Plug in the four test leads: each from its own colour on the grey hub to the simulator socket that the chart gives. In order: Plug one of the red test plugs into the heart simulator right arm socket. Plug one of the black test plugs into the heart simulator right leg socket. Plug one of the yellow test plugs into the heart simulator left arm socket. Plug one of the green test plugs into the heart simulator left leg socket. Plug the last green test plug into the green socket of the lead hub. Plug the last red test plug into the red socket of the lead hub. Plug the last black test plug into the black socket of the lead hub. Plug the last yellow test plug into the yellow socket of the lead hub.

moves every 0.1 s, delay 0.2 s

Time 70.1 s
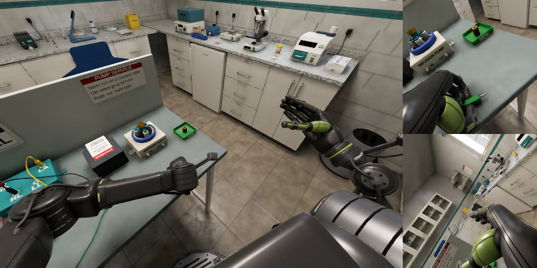C546 R559563332409483537538496592096t515488623i521606624m504606625r487607622l472604602e584621232 L487639327516598510553500415001t518466606i519442607m506456565r491459557l479460552e421587275

L474454490499506507500r499498500l500499500
L465457487498508510500t500498498m500500501
L456464485498509512500t500497498r500499500
L450475483499510513500t500496497i501505498m500499500
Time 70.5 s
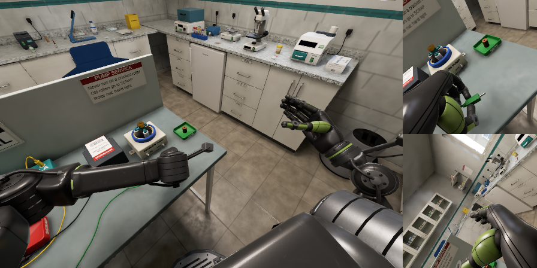C546 R559563332409483537538496592096t515488623i521606624m504606625r487607622l472604602e584622232 L479622325509599509548504412003t518466606i518442607m506455563r490458557l479459551e413573277

L447485481499510513500t500495497r500499499l500500499
L445493480498510514500t500496497m500500499
L444497482498510514500t500498498i500503499
L443499486498510513500t500498499m500501501r500500501l500500501
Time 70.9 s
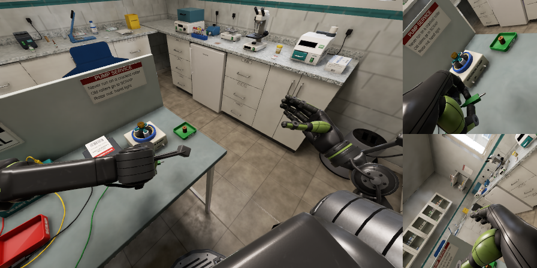C546 R559563332409483537538496592096t515488623i521606624m504606625r487607622l472604602e584622232 L458610318491599507533510406003t518466606i518442607m506455564r490457557l478458552e397560268

L442500489498510513500r500501501
L440500492499510513500
L441499494499510513500t500497498
L441499497499509513500i501504498
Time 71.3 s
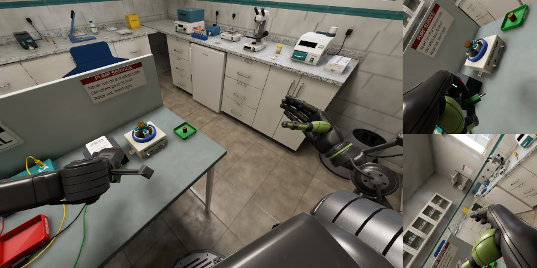C546 R560563332409483537538496592096t515488623i521606624m504606625r487607622l472604602e585622233 L433610311472596507516512402003t518466606i518441608m506456564r490457557l478458552e382554250

L440499500499509513500t500496497i501505498m500499499r500499499l501500499
L440499501499509512500t500495497i501506497
L439499502499509512500t500494497
L439500503499509512500i501507497m500500499
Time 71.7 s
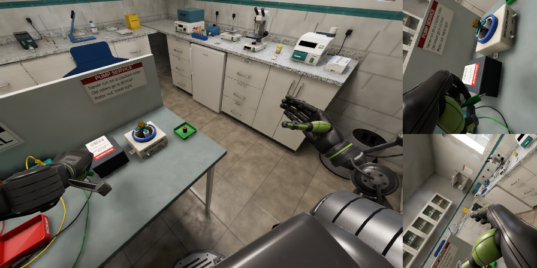C546 R560563332409483537538496592096t515488623i521606624m504606625r487607622l472604602e585622233 L406610310456589511500512401003t518466606i518442607m506455564r490457557l478458552e373552229

L440501504499509512500t501493496i502508497
L441502505499510513500r500500499
L442503505499510513500t501492496i501507497
L444507506499509512500
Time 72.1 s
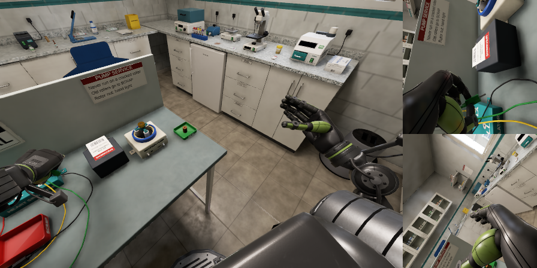C546 R560563332409483537538496592096t515488623i521606624m504606625r487607622l472604602e585622233 L383610312444581516486510401003t517466606i518442607m506455563r490457556l478458551e371552214

L449509506499509511500
L461511506499507510500
L474510505499505507500
L488506503500503504500t501494497i501506498
